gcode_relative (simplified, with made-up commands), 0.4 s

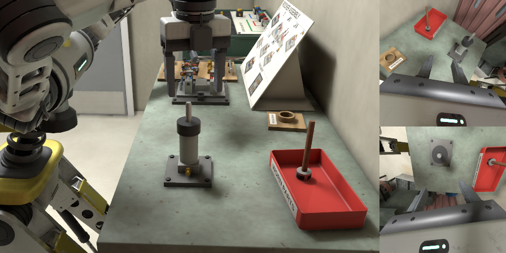R 370 -217 228, 0 0 -100, 97 25 0, 76. L 400 43 212, 29 -71 -64, -93 -38 0, 44. Base. Camera 350 -852 466, 1 89 -45, 100 -2 0

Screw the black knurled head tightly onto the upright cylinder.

M2
